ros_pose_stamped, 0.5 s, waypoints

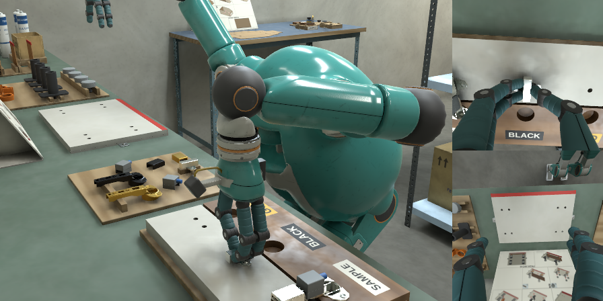R 419 -440 291, 0 0 -100, 0 100 0, 126, tips 0 -75 146, 12 74 147, -12 74 147. L 518 468 45, 2 0 -100, -2 -100 0, 8, tips 0 12 144, 12 -13 146, -12 -13 145. Base. Camera 867 1033 447, -47 -81 -35, -86 51 -2
right_pose: {position: {x: 0.4194, y: -0.4404, z: 0.2908}, orientation: {x: 0.001, y: 1.000, z: 0.001, w: 0.002}}
right_gripper: {position: 0.1261}
right_thumb: {thumb_x: 0.0000, thumb_y: -0.0749, thumb_z: 0.1456}
right_index: {index_x: 0.0115, index_y: 0.0736, index_z: 0.1467}
right_middle: {middle_x: -0.0115, middle_y: 0.0736, middle_z: 0.1467}
left_pose: {position: {x: 0.5180, y: 0.4675, z: 0.0450}, orientation: {x: -1.000, y: 0.008, z: -0.008, w: 0.002}}
left_gripper: {position: 0.0081}
left_thumb: {thumb_x: 0.0000, thumb_y: 0.0120, thumb_z: 0.1440}
left_index: {index_x: 0.0115, index_y: -0.0131, index_z: 0.1457}
left_middle: {middle_x: -0.0115, middle_y: -0.0133, middle_z: 0.1454}
base: {forward: 0.0000, left: 0.0000, turn_left: 0.000}

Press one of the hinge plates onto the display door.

right_pose: {position: {x: 0.4212, y: -0.4388, z: 0.2908}, orientation: {x: 0.001, y: 1.000, z: 0.000, w: 0.001}}
left_pose: {position: {x: 0.5184, y: 0.4679, z: 0.0394}, orientation: {x: -1.000, y: 0.009, z: 0.000, w: 0.002}}
left_gripper: {position: 0.0000}
left_thumb: {thumb_x: 0.0000, thumb_y: -0.0080, thumb_z: 0.1340}
left_index: {index_x: 0.0115, index_y: 0.0038, index_z: 0.1382}
left_middle: {middle_x: -0.0115, middle_y: 0.0037, middle_z: 0.1392}
base: {forward: -0.0003, left: -0.0002, turn_left: 0.000}
